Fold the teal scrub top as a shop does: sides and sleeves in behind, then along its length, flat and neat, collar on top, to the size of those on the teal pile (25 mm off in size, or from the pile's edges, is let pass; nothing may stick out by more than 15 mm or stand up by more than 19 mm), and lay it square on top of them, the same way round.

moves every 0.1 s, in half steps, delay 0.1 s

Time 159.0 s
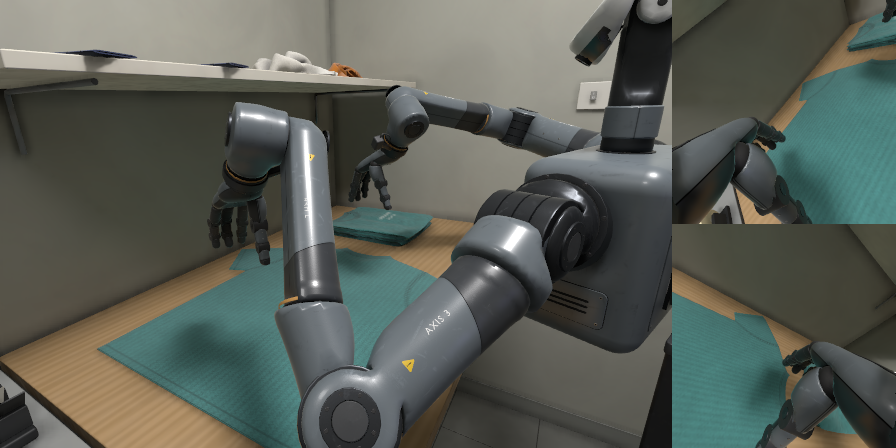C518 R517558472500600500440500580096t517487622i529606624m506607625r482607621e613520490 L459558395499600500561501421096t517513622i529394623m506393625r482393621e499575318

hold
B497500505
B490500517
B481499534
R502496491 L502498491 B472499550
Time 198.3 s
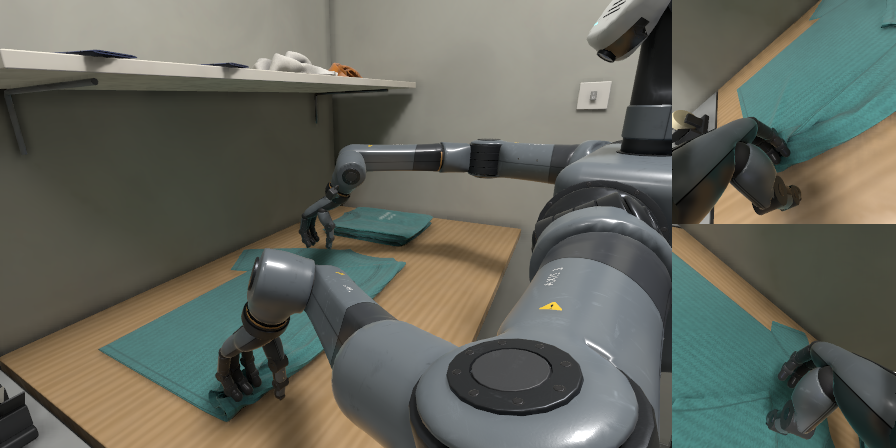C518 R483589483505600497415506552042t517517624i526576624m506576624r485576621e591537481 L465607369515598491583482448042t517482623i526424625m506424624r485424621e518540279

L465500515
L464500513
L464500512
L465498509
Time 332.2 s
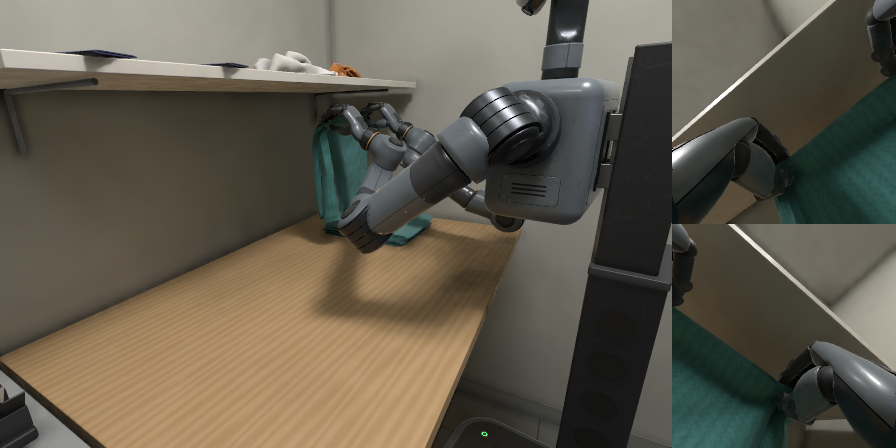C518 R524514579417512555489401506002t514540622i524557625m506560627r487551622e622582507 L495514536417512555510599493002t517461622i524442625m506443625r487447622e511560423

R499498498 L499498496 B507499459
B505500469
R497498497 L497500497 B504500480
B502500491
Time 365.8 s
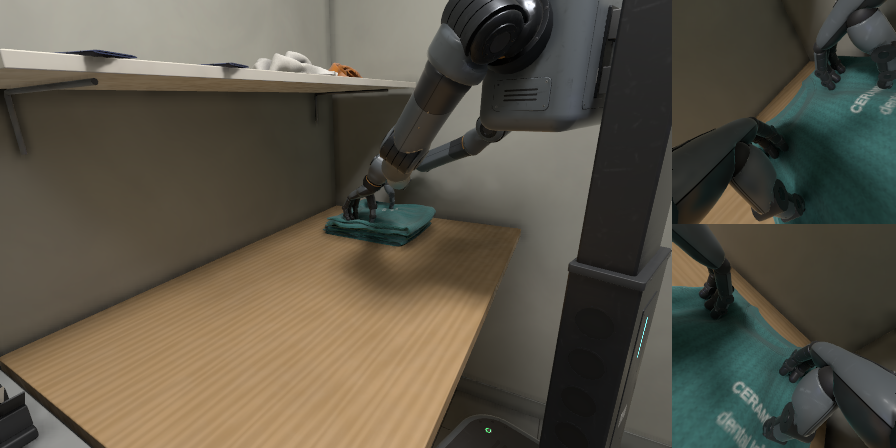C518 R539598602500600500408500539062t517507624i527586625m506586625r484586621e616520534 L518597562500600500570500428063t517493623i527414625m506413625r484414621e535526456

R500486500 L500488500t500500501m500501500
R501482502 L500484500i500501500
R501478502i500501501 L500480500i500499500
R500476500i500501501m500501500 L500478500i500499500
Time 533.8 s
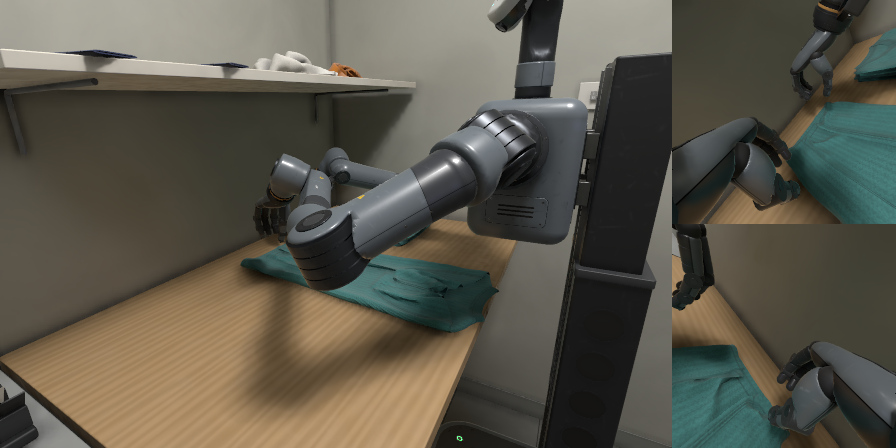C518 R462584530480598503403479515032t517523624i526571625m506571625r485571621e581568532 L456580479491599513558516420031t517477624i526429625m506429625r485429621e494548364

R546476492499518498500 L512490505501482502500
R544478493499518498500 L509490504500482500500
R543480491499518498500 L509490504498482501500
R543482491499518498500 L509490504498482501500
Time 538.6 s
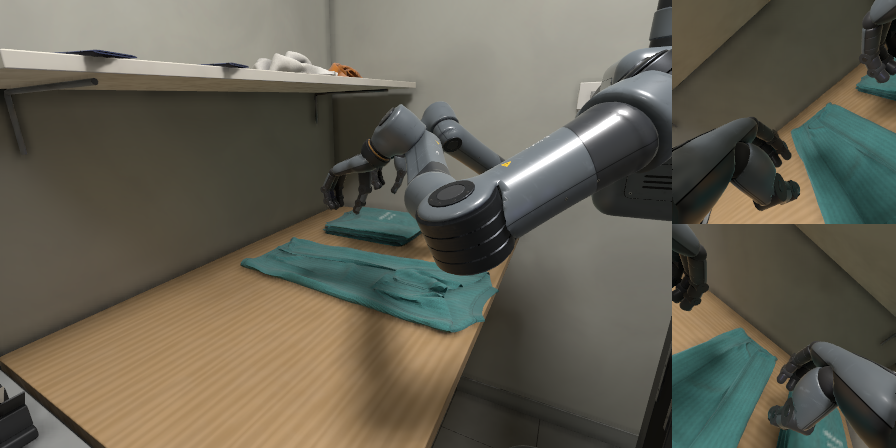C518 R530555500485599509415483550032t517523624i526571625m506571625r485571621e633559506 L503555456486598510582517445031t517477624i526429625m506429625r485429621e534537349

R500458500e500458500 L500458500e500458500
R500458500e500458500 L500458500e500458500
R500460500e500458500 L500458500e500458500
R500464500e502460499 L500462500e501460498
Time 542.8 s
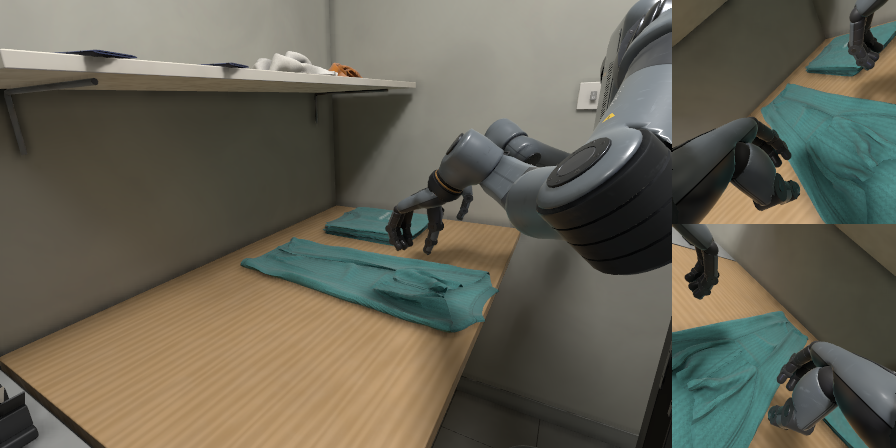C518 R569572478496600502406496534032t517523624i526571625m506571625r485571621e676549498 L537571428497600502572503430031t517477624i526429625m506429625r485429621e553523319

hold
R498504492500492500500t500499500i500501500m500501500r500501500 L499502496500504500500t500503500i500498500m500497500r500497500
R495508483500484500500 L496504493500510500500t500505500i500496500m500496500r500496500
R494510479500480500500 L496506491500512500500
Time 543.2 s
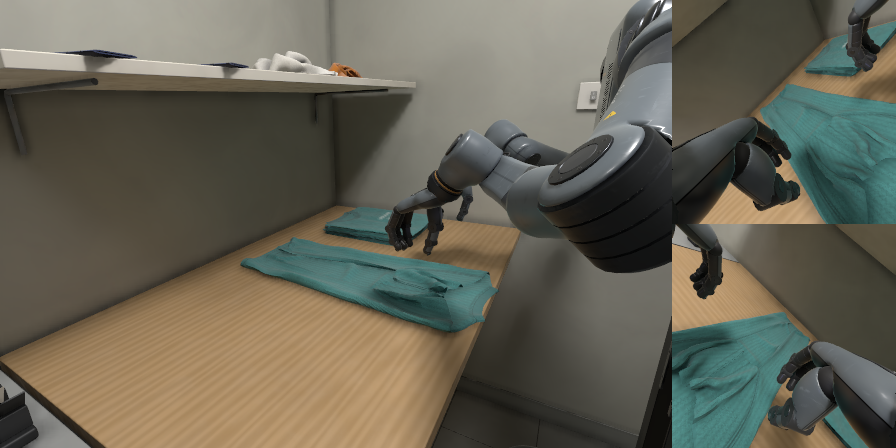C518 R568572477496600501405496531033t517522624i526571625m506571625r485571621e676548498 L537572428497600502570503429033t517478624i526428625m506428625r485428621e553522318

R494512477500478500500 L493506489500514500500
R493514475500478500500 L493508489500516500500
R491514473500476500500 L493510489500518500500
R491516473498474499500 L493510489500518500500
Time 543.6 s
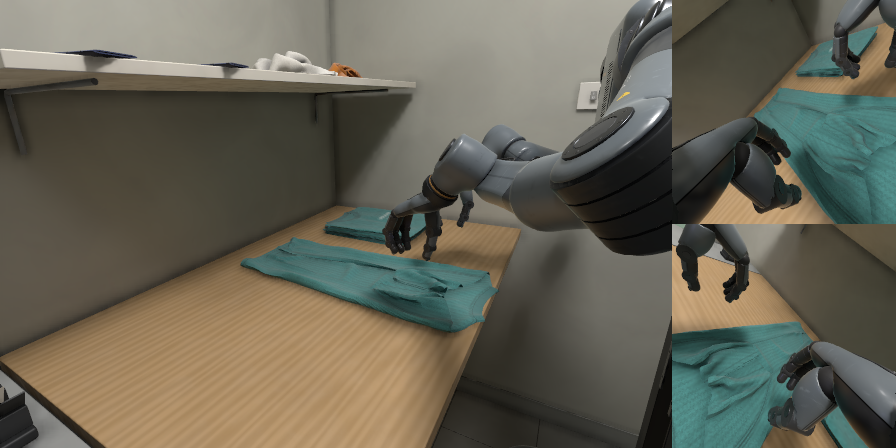C518 R567575472496600501401496515034t517522624i526572625m506572625r485572621e675547500 L536573426497600502561503421040t517481624i526425625m506426625r485425621e553517315

R493518473498474499500 L493510487499520498500
R491518473500472500500 L491510488501520498500
R491520473500470500500 L491508488502520499500
R491522473500470500500 L492510486500522500500
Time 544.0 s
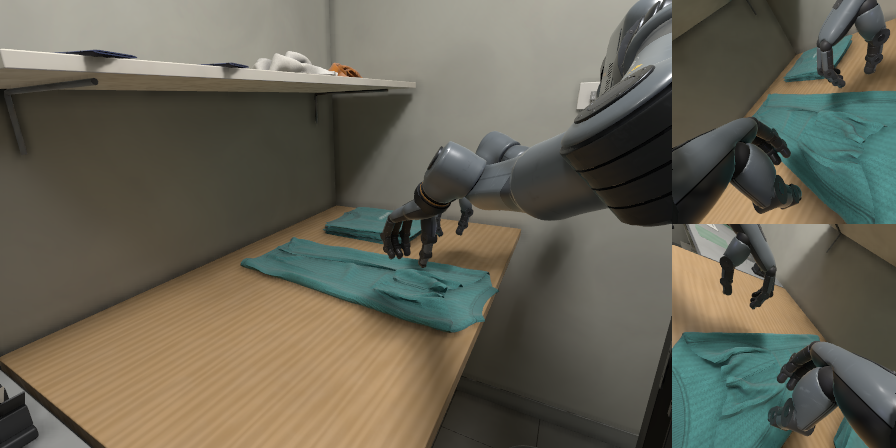C518 R565579466497600500400497494034t517522624i526572625m506572625r485572621e672546503 L534576423499600503549503413040t517481624i526425625m506426625r485425621e553511312

R491522471500470500500 L492512486500524500500
R489522472500470500500 L493512487499524498500
R489524474499470498500 L491512488499522498500
R490524476499468498500 L491514490500524500500
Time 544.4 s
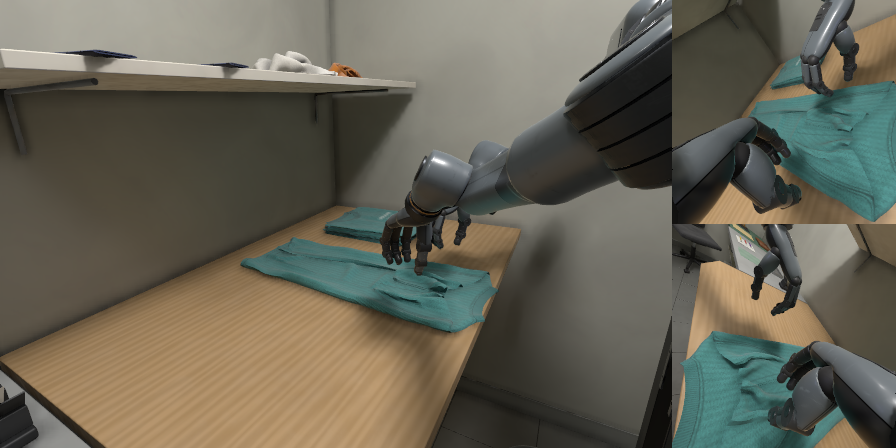C518 R563584460498600500404498471034t517522624i526572625m506572625r485572621e668545506 L532578420499600503533503406040t517481624i526425625m506426625r485425621e552504311

R488526476500466500500 L493514489498524501500
R487528474500464500500 L493512489498524501500
R486528471499462498500 L493512489500524500500
R487528472499462498500 L495512489499522498500
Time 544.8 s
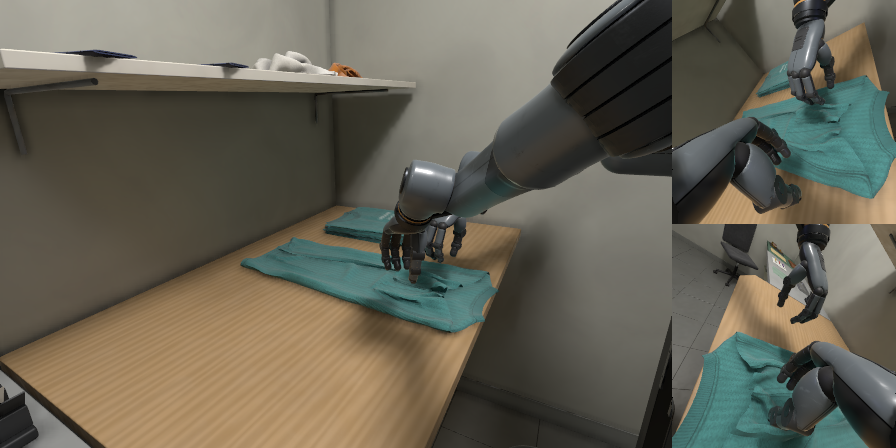C518 R560590455499600500415499447034t517522624i526572625m506572625r485572621e660543510 L531581418499600502515502401040t517481624i526425625m506426625r485425621e549499312

R488530476500466500500 L495512489499522498500
R491530480500472500500 L497512490500522500500
R492528486500478500500 L499512490498522501500
R496526491500486500500 L499512490498522501500
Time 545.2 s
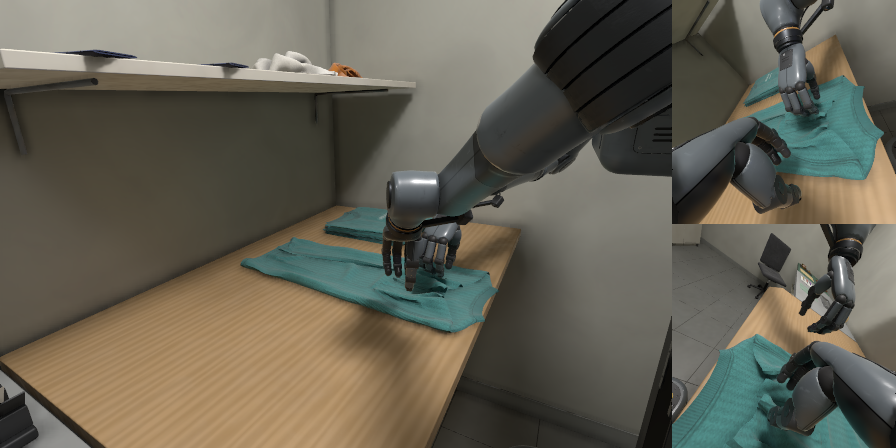C518 R557597450500600501430500429034t517522624i526572625m506572625r485572621e651541512 L530584416500600502498502400040t517481624i526425625m506426625r485425621e547495314

R499526496 L500512492500520500500
R499526498 L500510492500518500500
R502526499 L500510492498518501500
R502522499 L502510493498518501500e488492511
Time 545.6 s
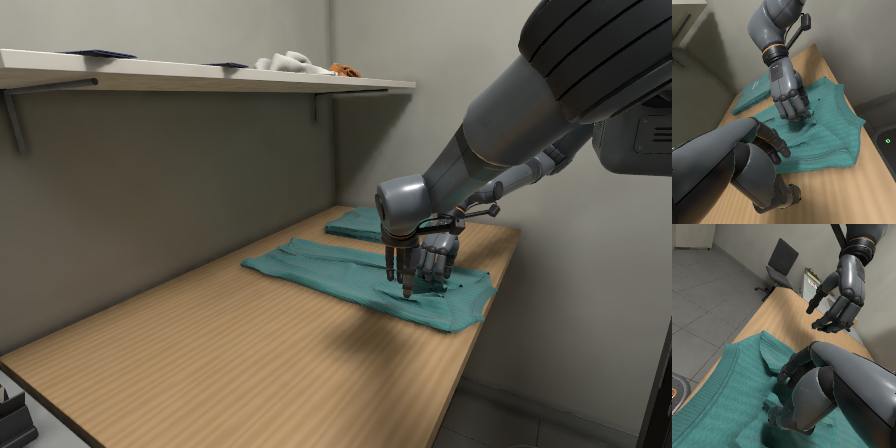C518 R557602449500600501433500426034t517522624i526572625m506572625r485572621e648541511 L530587414500600501484501401040t517481624i526425625m506426625r485425621e545493316

R500520500 L502508493498516499500e490498511
R500520500 L499506496500512500500e495502505
R501518502 L501508496500510500500
R500508500
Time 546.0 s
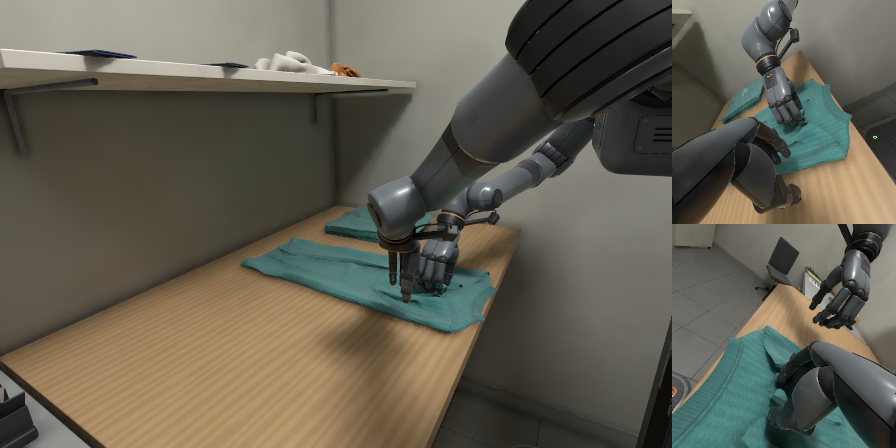C518 R557607449500600501433500426034t517522624i526572625m506572625r485572621e648543510 L530589413500600501473500404040t517481624i526425625m506426625r485425621e543493318

hold
R500500500 L500500500500502500500
hold
hold
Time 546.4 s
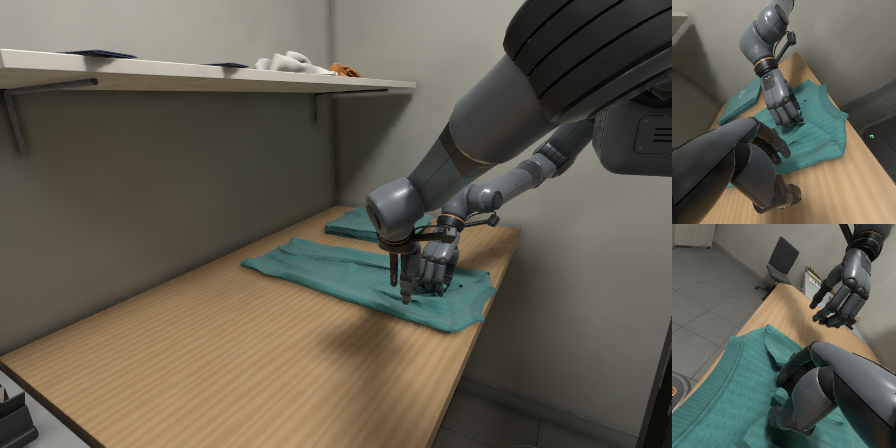C518 R557608449500600501433500426034t517522624i526572625m506572625r485572621e648543510 L530589412500600500470500404040t517481624i526425625m506426625r485425621e543493318

Rt500504500i500498500m500497500r500498500
Rt500506500i500495500m500495500r500496500
Rm500495500r500496500
Rt500505500i500495500m500495500r500496500
Rt500504500i500495500m500495500r500496500
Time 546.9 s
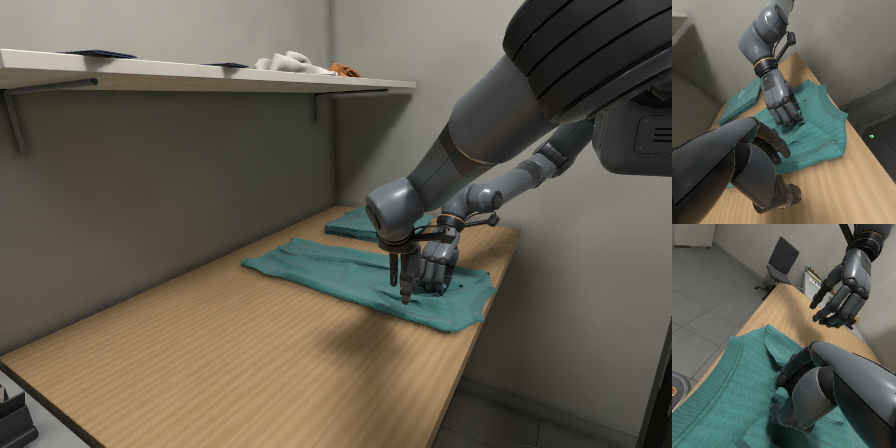C518 R557608449500600501433500426025t517526624i525568625m506568625r485569621e648543510 L530589412500600500470500404040t517481624i526425625m506426625r485425621e543493318

Rt500505500i500495500m500495500r500496500
Rt500505500i500495500m500495500r500496500
Rt500505500i500495500m500495500r500496500
Rt500505500i500495500m500495500r500496500
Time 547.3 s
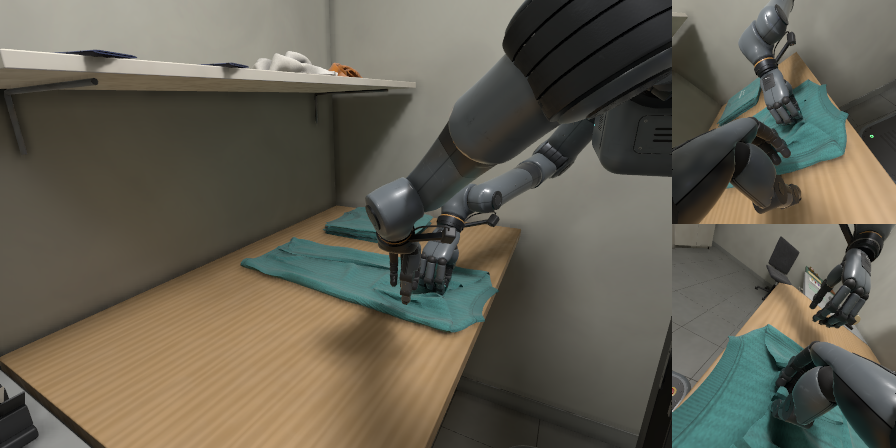C518 R557608449500600501433500426014t517532624i525562625m506562625r486564621e648543510 L530589412500600500470500404040t517481624i526425625m506426625r485425621e543493318

Rt500505500i500495500m500495500r500496500
Rt500505500i499495500m500495500r500496500
Rt500505500i499494500m500495500r500496500
Rt500506500i499494500m500494500r500496500
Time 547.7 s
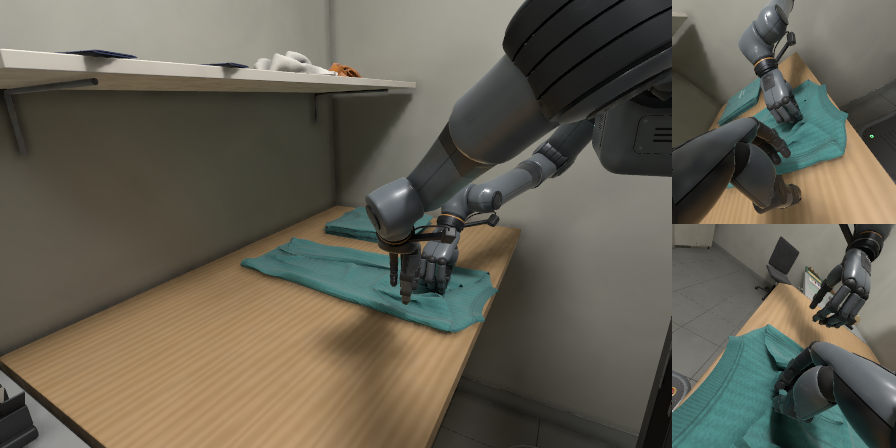C518 R557608449500600501433500426003t517537624i524557625m506556625r486559621e648543510 L530589412500600500470500404040t517481624i526425625m506426625r485425621e543493318

Rt500507499i499493499m500494499r500496500
Rt500508499i499492498m500494499r500495500
Rt502520493i499487495m500494497r501492500
Rt505535484i498479491m500489494
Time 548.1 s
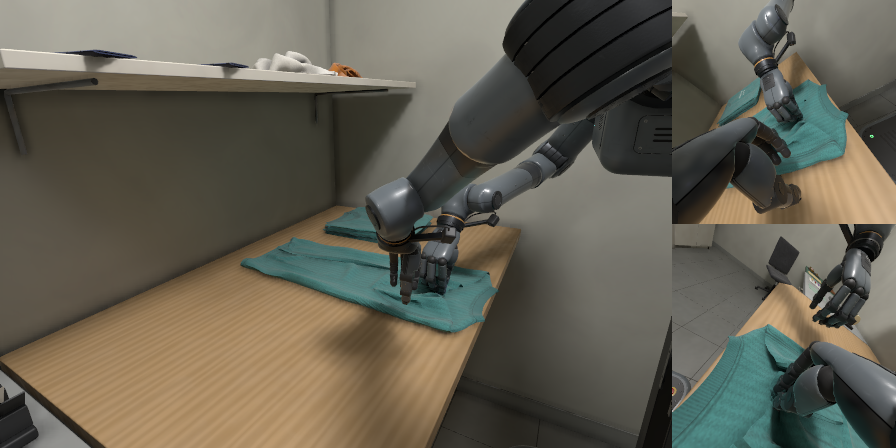C518 R557608449500600501433500426000t516537625i524554626m506552626r487554621e648543510 L530589412500600500470500404040t517481624i526425625m506426625r485425621e543493318

Rt508546474i498472486m500485491
hold
Ri498473486
hold
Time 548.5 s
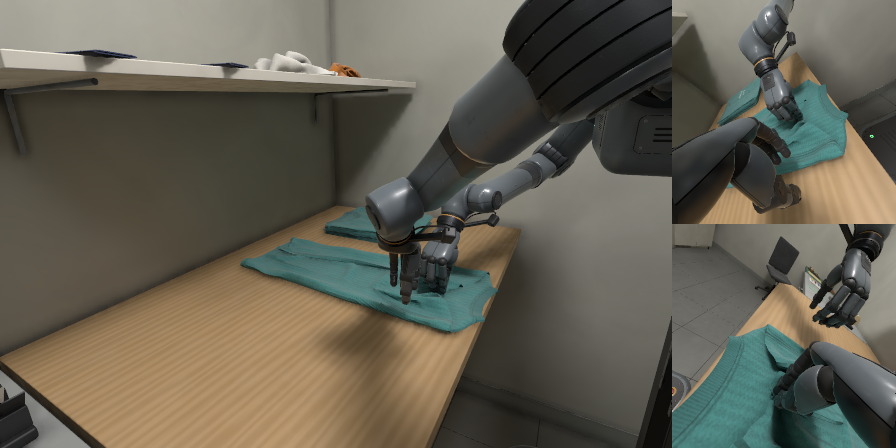C518 R557608449500600501433500426000t515540625i524552625m506552626r487548621e648543510 L530589412500600500470500404040t517481624i526425625m506426625r485425621e543493318

hold
R501492502
R503482503
R503474503
R503472505
R503470505
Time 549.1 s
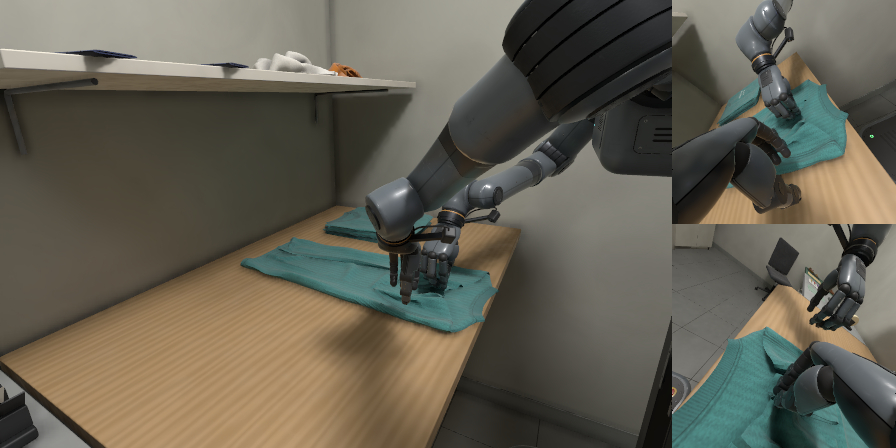C518 R557604449500600501433500426000t515540625i524552625m506552626r487548621e649542511 L530589412500600500470500404040t517481624i526425625m506426625r485425621e543493318

R503470505
R503474505
R503480503
R502488501
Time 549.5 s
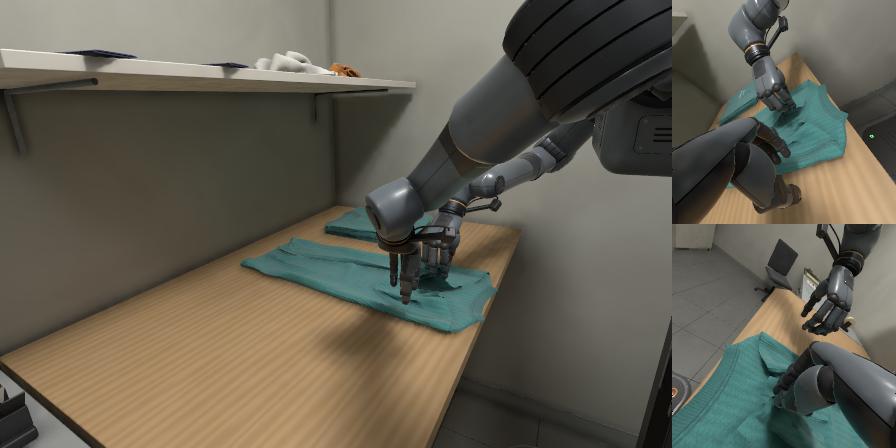C518 R558598451500600501433500426000t515540625i524552625m506552626r487548621e650540513 L530589412500600500470500404040t517481624i526425625m506426625r485425621e543493318

hold
hold
hold
hold
hold
hold
hold
hold
hold
hold
hold
hold
hold
hold
hold
hold
hold
hold
hold
hold
Rm500485492
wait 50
R504492507 L506500507
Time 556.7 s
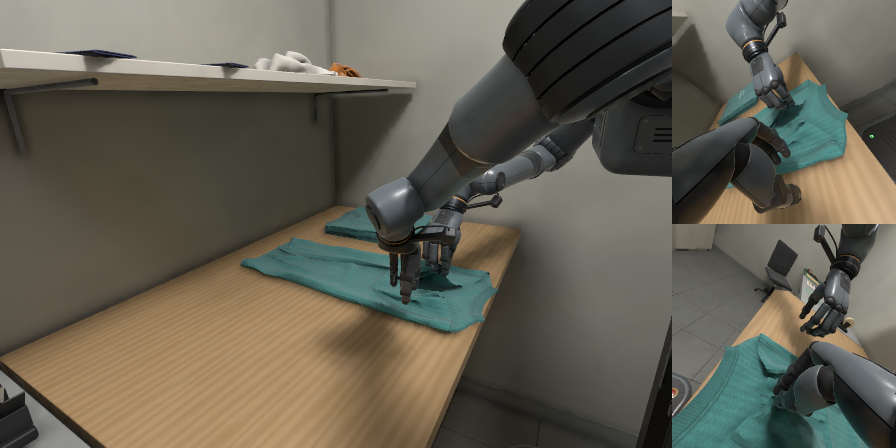C518 R558597451500600501433500426000t515540625i524552625m506552626r487548621e650539514 L530589412500600500470500404040t517481624i526425625m506426625r485425621e543493318

R510484514 L512500515
R513480519 L518502522
R516478523 L522504527500502500500
R520474528 L523506531
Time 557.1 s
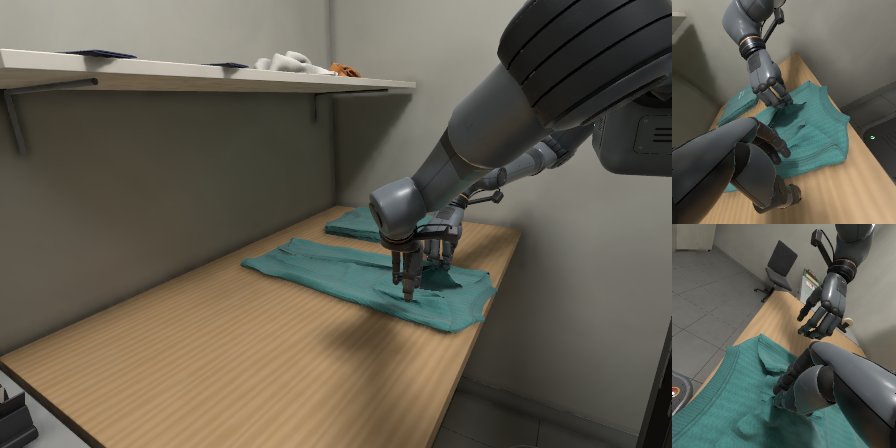C518 R560594453500600501433500426000t515540625i524552625m506552626r487548621e652537516 L532589415500600500470500404040t517481624i526425625m506426625r485425621e542495319

R523474531499502498500 L525504533500502500500
R522476536 L528504534500502500500
R524478537 L528504536500502500500
R525482539500502500500 L529506538500502500500
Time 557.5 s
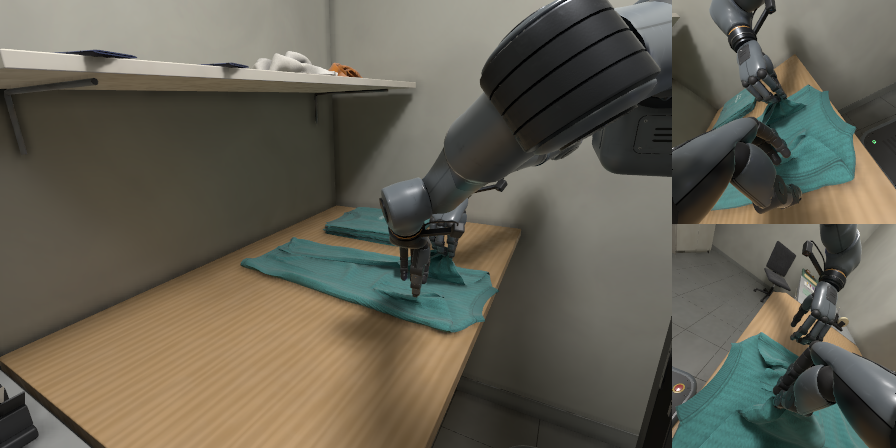C518 R564588460500600500432500427000t515540625i524552625m506552626r487548621e658531520 L538590422500600500469500405040t517481624i526425625m506426625r485425621e540500322

R525484539 L527506539500502500500
R524486537501502498500 L526506535
R524488537503502495500 L525504533500502500500
R522490536 L525504531502504499500
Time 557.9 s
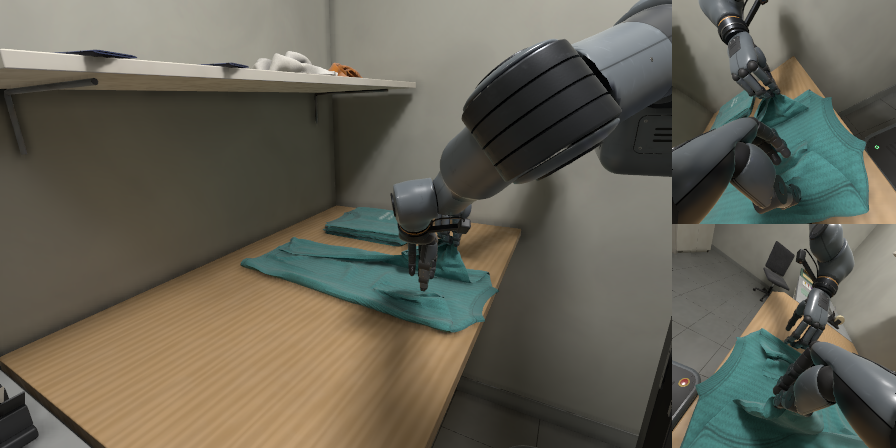C518 R570585468500600501431501428000t515540625i524552625m506552626r487548621e665524524 L543592430500600500468500405040t517481624i526425625m506426625r485425621e539507327

R519494532503500497500 L522504527
R515496527503500497500 L516504523
R513498519503500497500 L513502517
R509498510 L509502510
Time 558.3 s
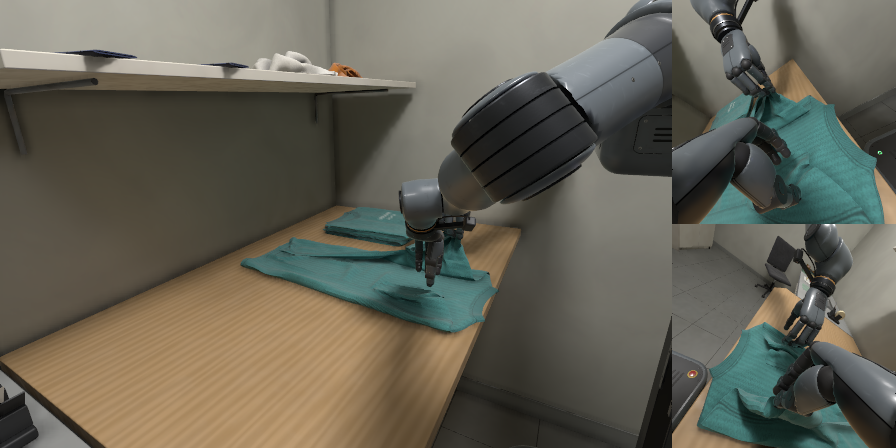C518 R574583476502600503431504428000t515540625i524552625m506552626r487548621e669517527 L548592436500600500466500406040t517481624i526425625m506426625r485425621e538512331

hold
hold
hold
hold
hold
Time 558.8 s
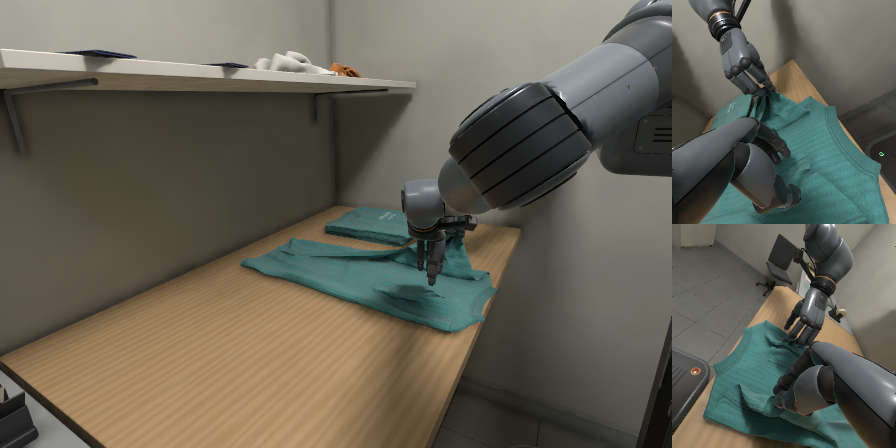C518 R575583477503600504431505428000t515540625i524552625m506552626r487548621e670516527 L549593437500600500466500406040t517481624i526425625m506426625r485425621e538513332

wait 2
R500500500
L501500502498502501500t500498500i500502500m500502500r500502500
L502506508
L504512515500504500500
L506516523500506500500
L507520525501508502500e492514531
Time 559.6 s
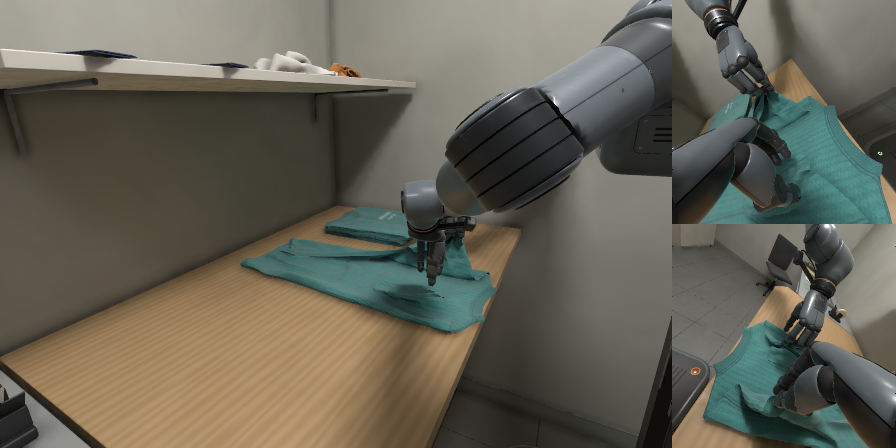C518 R575583477503600504431505428000t515540625i524552625m506552626r487548621e670516527 L550594439500600500464500407036t517480624i526427625m506427625r485427621e537514334

L507524525501506502500
L506528523498504501500
L505530519498504501500
L504530514
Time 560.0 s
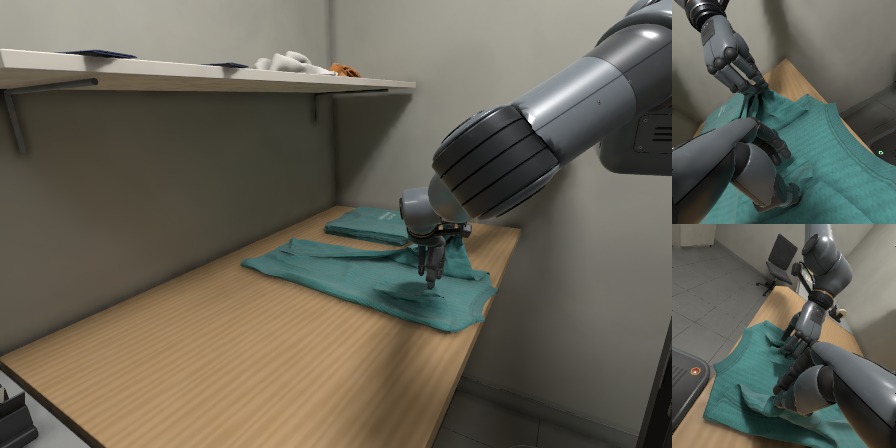C518 R575583477503600504431505428000t515540625i524552625m506552626r487548621e670516527 L551599444500600499460499408036t517480624i526427625m506427625r485427621e536518341

L503530510498500501500
L504528507
L503526505499500502500
L501520502
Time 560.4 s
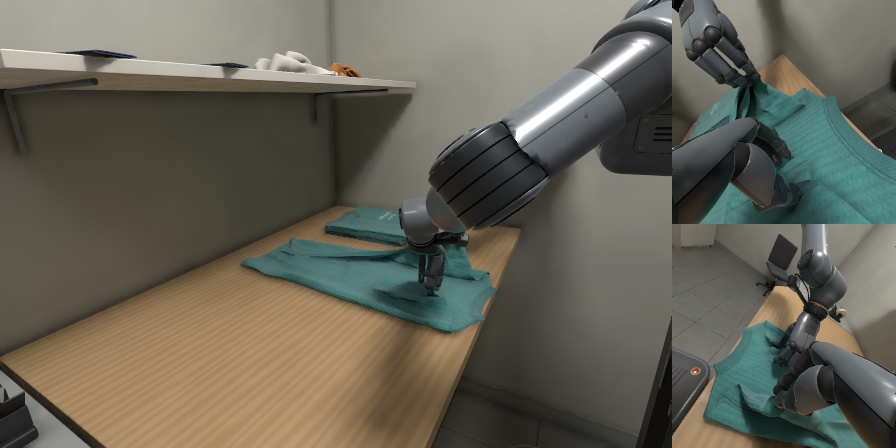C518 R575583477503600504431505428000t515540625i524552625m506552626r487548621e670516527 L552606447499600497459497409036t517480624i526427625m506427625r485427621e537522345

L500510500
hold
hold
L501500502t500498500i500503500m500501500r500502500
Lt500494500i499506500m500505500r500506500
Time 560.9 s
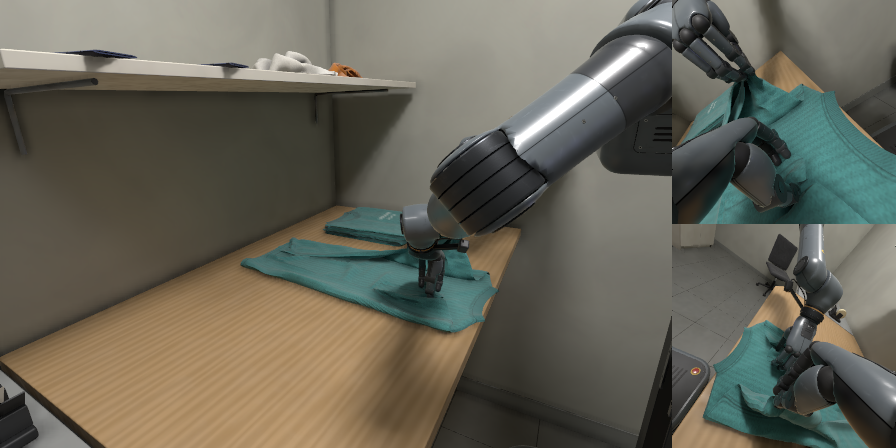C518 R575583477503600504431505428000t515540625i524552625m506552626r487548621e670516527 L552609447498600497459497409036t517480624i526427625m506427625r485427621e537524346

L501500504i499507500
L503502503t500494500i499507500m500505500r501506500
Lt500495500i499507500m500505500r501506500
Lt500495500i499507500m500505500r501506500
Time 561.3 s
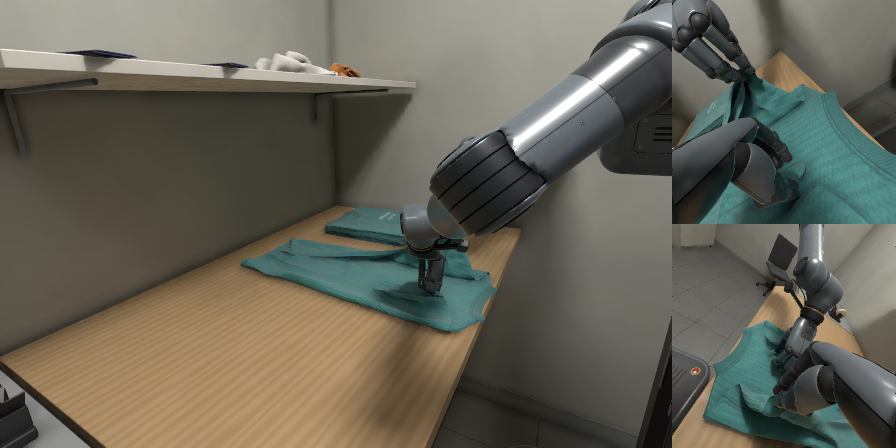C518 R575583477503600504431505428000t515540625i524552625m506552626r487548621e670516527 L552609448498600497459497409024t517474624i525434625m506432625r486433621e537524346

L501500502t500494500i499507500m500505500r501506500
Lt500494500i499507500m500506500r501506500
Lt500494499i499508499m500506499r501506500
Lt500493499i499508499m500506500r501506499
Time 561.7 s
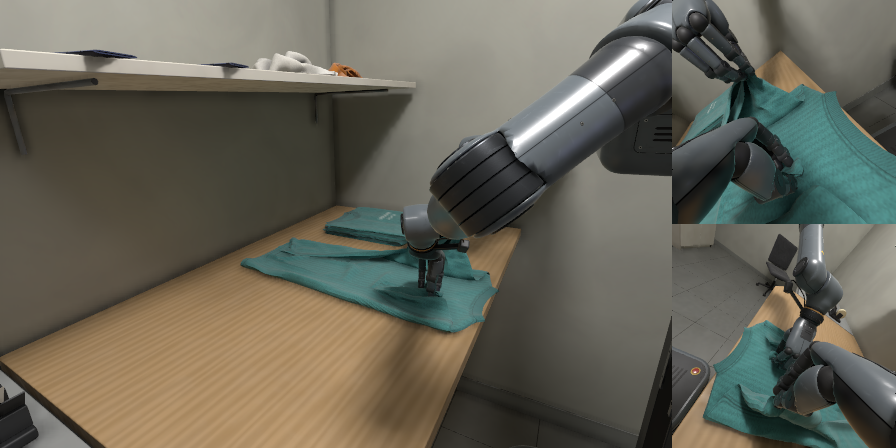C518 R575583477503600504431505428000t515540625i524552625m506552626r487548621e670516527 L552609448498600497459497409012t517469624i524442626m506438625r486441621e537525347

Lt500493499i499508498m500506499r501506499
L499494498m500505500r501506500
L499484496502500499500m500506500
L499474496t500498499i500504499m500505500r500505500
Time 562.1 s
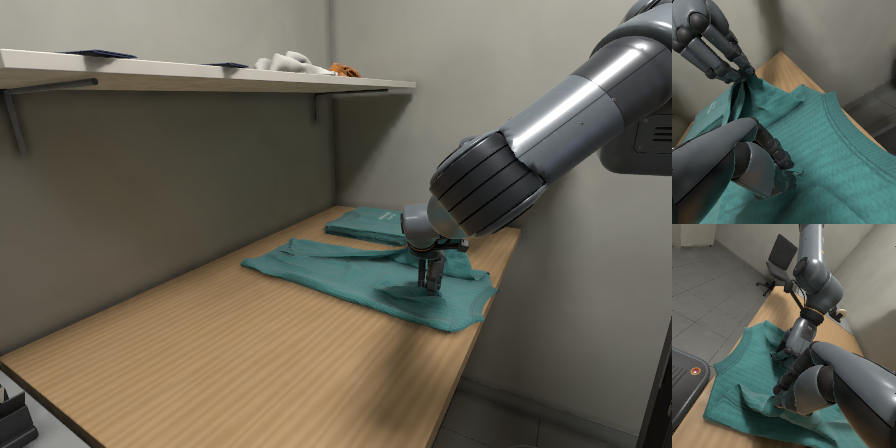C518 R575583477503600504431505428000t515540625i524552625m506552626r487548621e670516527 L552608448498600497459497409003t517465624i524448625m506444625r487448621e537524346

L499468496503500497500m500506499
L499468496t501494498i500503499m500502498
L497474497502500499500t502477492i499510495m500505496
L498484499502500499500t505464484i499518491m500509495
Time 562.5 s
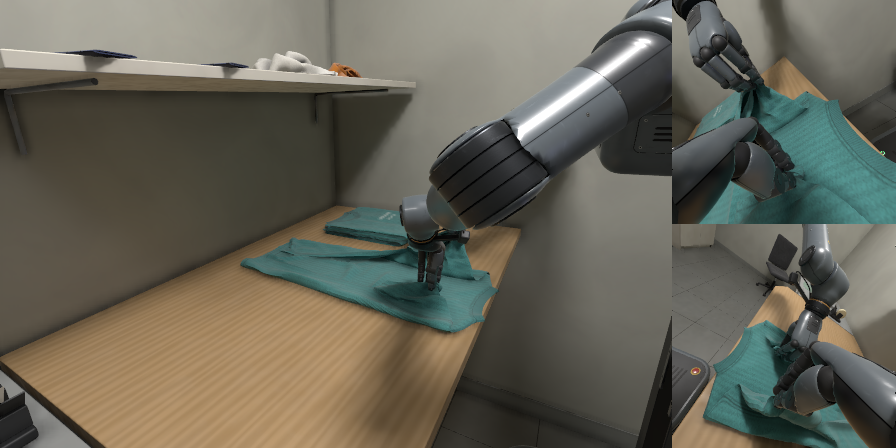C518 R575583477503600504431505428000t515540625i524552625m506552626r487548621e670516527 L552602447500600499459499409000t516466624i524450625m506449625r487453621e536521344

Lt506458478i498523488m500512494
L500498500
hold
Lt507460478i498525487m500513493
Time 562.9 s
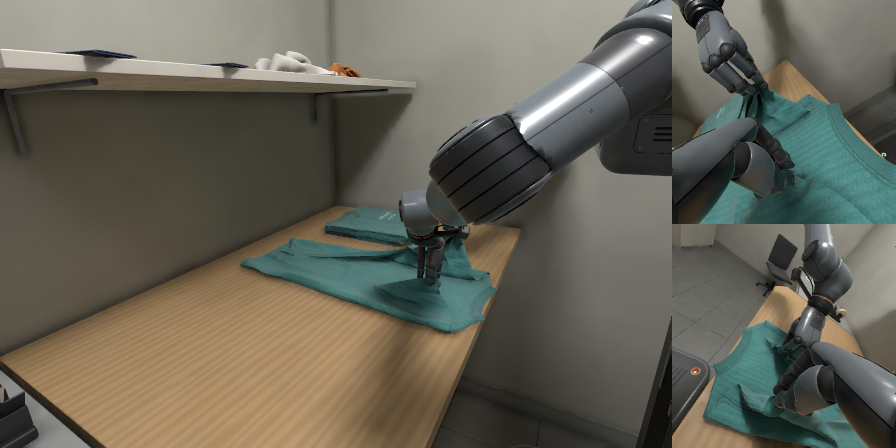C518 R575583477503600504431505428000t515540625i524552625m506552626r487548621e670516527 L551600447500600500459500409000t516462624i524448625m506448625r487453621e536520343

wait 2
R501498502500502500500 L501500502502500499500i498526487m500514493
R499498504 L502500506505500497500
R500496506500502500500 L505502511511500495500
R498494509500502500500 L508502514513498495500
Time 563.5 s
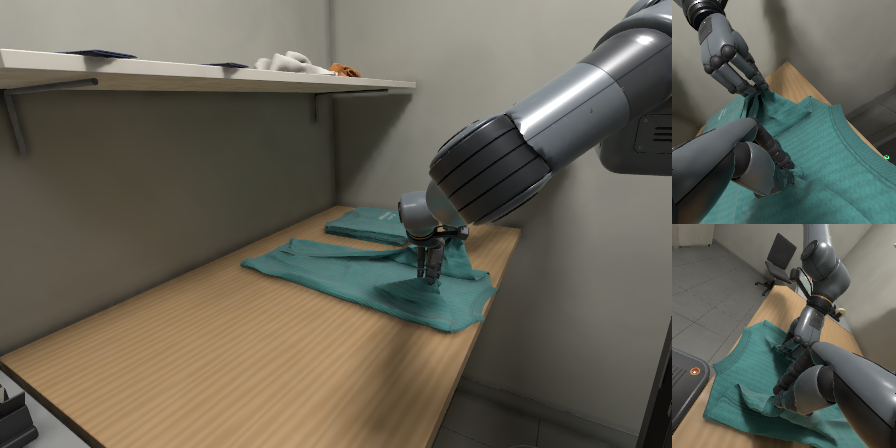C518 R575583477503600504430505429000t515540625i524552625m506552626r487548621e670516527 L552600448501600503459503409000t515462624i524449625m506448625r487453621e536520343

R499494511498504501500 L508504516515498494500t507459477
R499492511498504501500 L509504520517498494500
R499492511500504500500 L510506522519498493500
R499492511501504502500 L510508524518498491500
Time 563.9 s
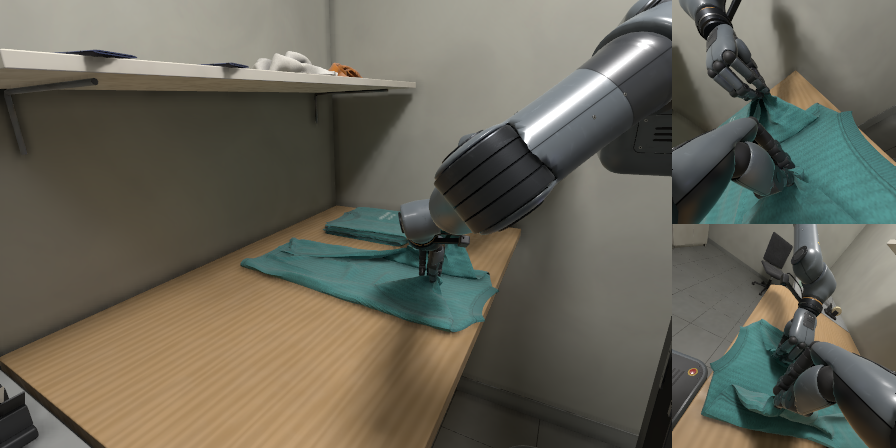C518 R575581480503600503428504430000t515540625i524552625m506552626r487548621e671514527 L554601453506599515461516409000t515462624i524449625m506448625r487453621e537522342

R499494511501504502500 L513512526518498491500
R501494510500504500500 L513514526517498494500
R500494508 L512514522513498495500
R500496506498502501500 L511512520512498497500
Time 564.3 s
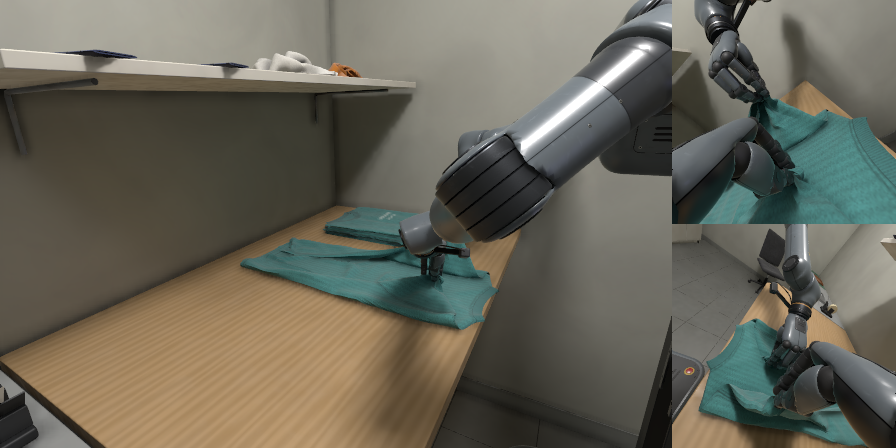C518 R574580482503600503426504433000t515540625i524552625m506552626r487548621e672513528 L557604459511596527463530412000t515462624i524449625m506448625r487453621e538525344

R500498506 L505510513508498498500
hold
hold
hold
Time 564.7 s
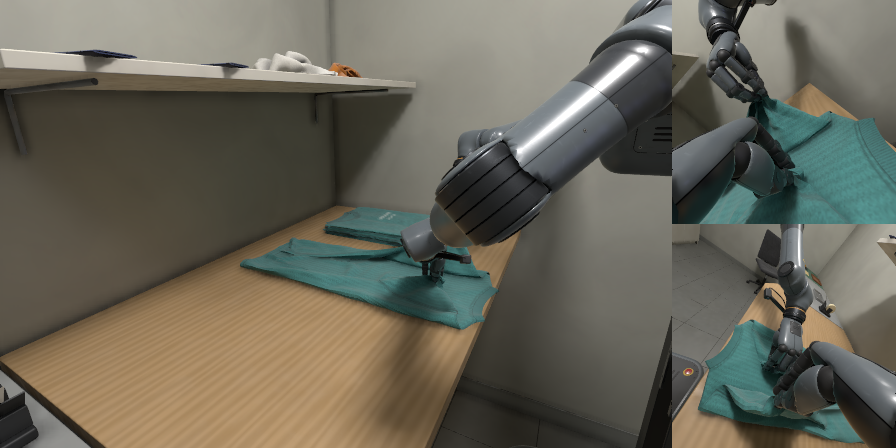C518 R574579483502600502426503433000t515540625i524552625m506552626r487548621e672512528 L558605461513594532465534413000t515462624i524449625m506448625r487453621e539527346

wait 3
L502502501
L502506501502500499500
L501508504504500499500
L499508504504500499500e489492513
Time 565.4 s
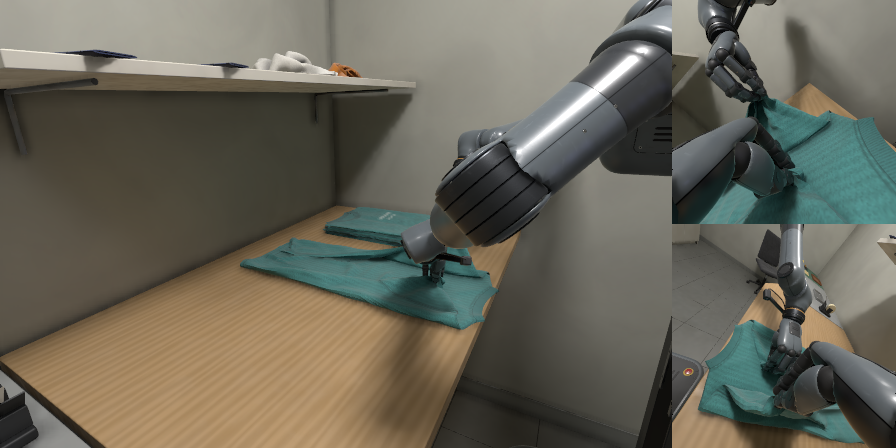C518 R574579483502600502426503433000t515540625i524552625m506552626r487548621e672512528 L558606461513594533465535413000t515462624i524449625m506448625r487453621e539527347

L501508504504500499500
L501508504
R500498500
hold
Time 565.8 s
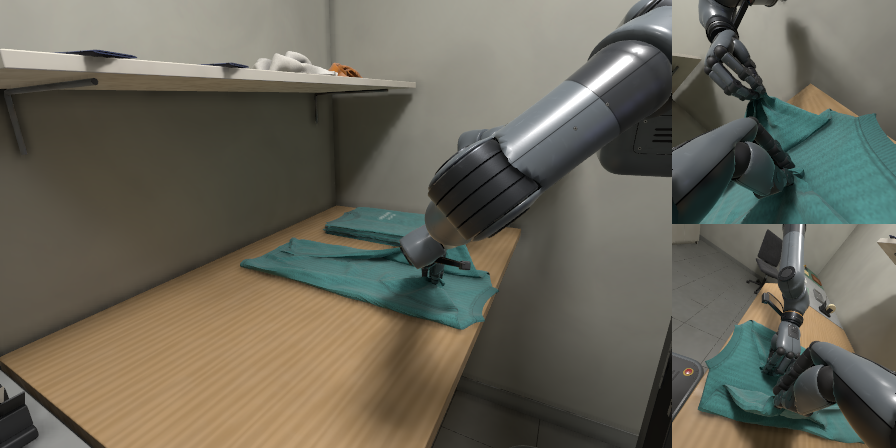C518 R574579483502600502426503433000t515540625i524552625m506552626r487548621e672512528 L558608462513593535465537414000t515462624i524449625m506448625r487453621e538527349

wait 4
L502502499
hold
hold
hold
L503500503t507463481i498522489m500511494r500498500
L505500505501500498500t504482492i500504498m500500497r499491501
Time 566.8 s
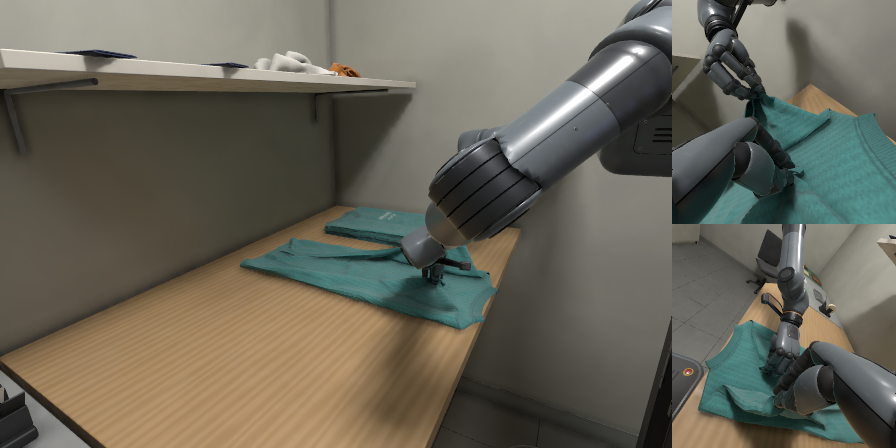C518 R574579483502600502426503433000t515540625i524552625m506552626r487548621e672512528 L558608462513593535465537414000t515462624i524449625m506448625r487453621e538527349

L506498507t502505499i501489500m500488500r498479502
L504496507504500499500t502513500i501484500m500484500r499484500
L505496511504500499500t502517501i502480500m500485500r499491499
L504494514504500499500t501514501i501489500m500492500r500495499
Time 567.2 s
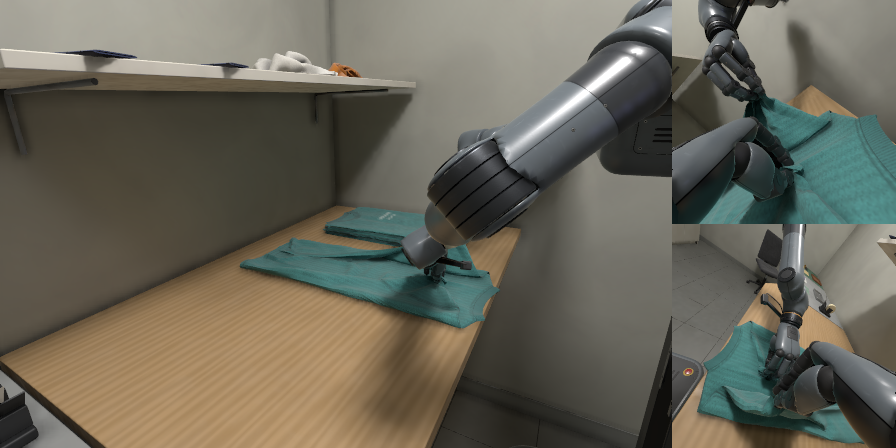C518 R574579483502600502426503433000t515540625i524552625m506552626r487548621e672512528 L559607463515592536465539414009t517465623i525441625m506438625r486436622e538527350

L506494515506500498500t500509500i500497499m500498499
L509496518m500501500
L509496520504500499500
L510496522504500499500t500500501
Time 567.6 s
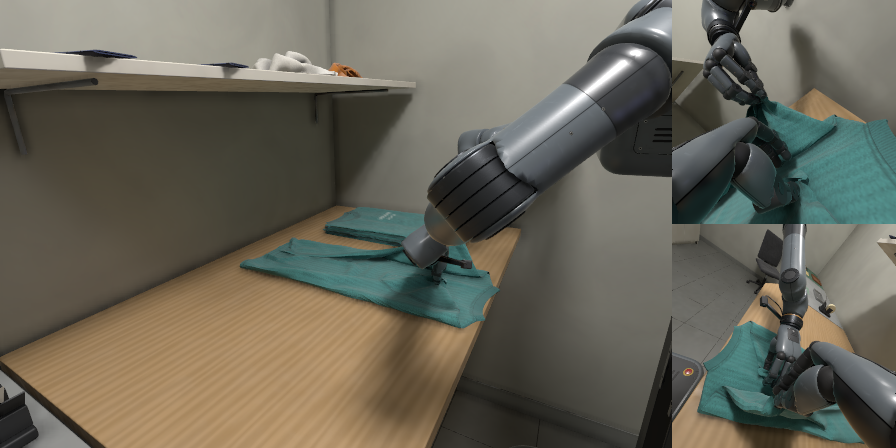C518 R574579483502600502426503433000t515540625i524552625m506552626r487548621e672512528 L561606467515591539466542416032t517479623i526431624m506431624r486432621e538528352

L509496518503500497500
L508494514t500497500e509512504
L502488506t500497500e509510494
L497482497t500496499e506502484
